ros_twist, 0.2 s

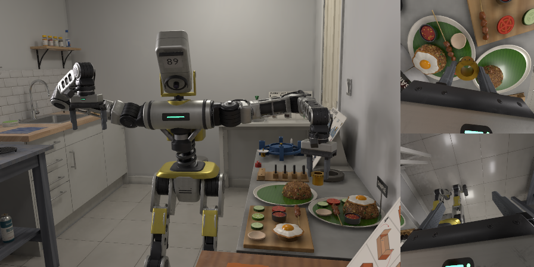R 300 -289 324, 0 0 -100, 0 -100 0, 110. L 262 550 138, 0 0 -100, -52 -85 0, 48. Base. Camera 1493 364 534, -96 -18 -19, -18 98 -4

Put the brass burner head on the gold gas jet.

right_twist: {linear: {x: 0.001, y: 0.005, z: 0.000}, angular: {x: 0.00, y: 0.00, z: 0.00}}
right_gripper: {position: 0.110}
left_twist: {linear: {x: -0.004, y: 0.000, z: 0.002}, angular: {x: 0.00, y: 0.00, z: 0.00}}
left_gripper: {position: 0.038}
cmd_vel: {linear: {x: -0.069, y: -0.004}, angular: {z: 0.45}}
